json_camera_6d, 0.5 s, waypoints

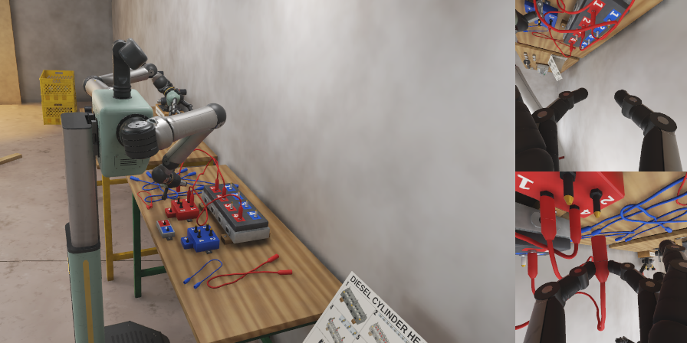R -378 57 2058, 13 19 97, -97 -17 16, 10, tips 0 -14 143, 23 78 145, 0 13 146, -23 79 145. L -350 -288 2175, 64 74 -22, 58 -26 77, 34, tips 0 27 145, 23 -103 129, 0 -25 147, -23 -103 129. Base. Camera 1026, 9 -92 -38
{"right": {"position": [-0.378, 0.057, 2.058], "rotation": [-0.192, 0.968, -0.160, -0.973, -0.166, 0.163], "gripper": 0.010, "thumb": [0.000, -0.014, 0.143], "index": [0.023, 0.078, 0.145], "middle": [0.000, 0.013, 0.146], "ring": [-0.023, 0.079, 0.145]}, "left": {"position": [-0.350, -0.288, 2.175], "rotation": [-0.514, 0.618, 0.595, 0.576, -0.265, 0.773], "gripper": 0.034, "thumb": [0.000, 0.027, 0.145], "index": [0.023, -0.103, 0.129], "middle": [0.000, -0.025, 0.147], "ring": [-0.023, -0.103, 0.129]}, "base": [0.000, 0.000, 0.000]}

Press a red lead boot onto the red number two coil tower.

{"right": {"position": [-0.378, 0.073, 2.065], "rotation": [-0.191, 0.972, -0.137, -0.972, -0.168, 0.162], "gripper": 0.000, "thumb": [0.000, 0.023, 0.117], "index": [0.023, 0.079, 0.145], "middle": [0.000, -0.040, 0.097], "ring": [-0.023, 0.078, 0.145]}, "left": {"position": [-0.350, -0.287, 2.175], "rotation": [-0.514, 0.618, 0.595, 0.576, -0.265, 0.773], "gripper": 0.034, "thumb": [0.000, 0.027, 0.145], "index": [0.023, -0.103, 0.129], "middle": [0.000, -0.025, 0.147], "ring": [-0.023, -0.103, 0.129]}, "base": [0.000, 0.000, 0.000]}
